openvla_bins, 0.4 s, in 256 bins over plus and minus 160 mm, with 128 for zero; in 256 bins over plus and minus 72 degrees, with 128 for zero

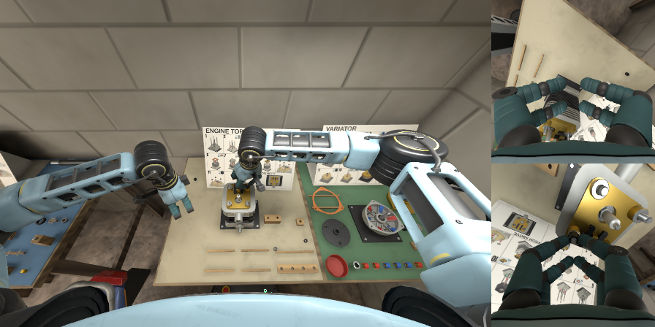R 0 62 596, -8 49 87, -89 35 -28, 11, tips 17 -12 131, 19 15 131, -19 8 129, -19 -6 129. L -206 130 534, 0 62 78, -51 -68 54, 16, tips 19 16 109, 19 -16 109, -19 -16 109, -19 16 109. Base. Head 0 52. Camera 1526, 0 -62 -79

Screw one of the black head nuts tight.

128 128 128 128 128 128 37 129 126 128 128 129 128 128 131 129 128 123 129 128 128 128 128 128 128 36 128 128 128 128 128 128 128 128 128 128 128 128 128 128 128 128 128
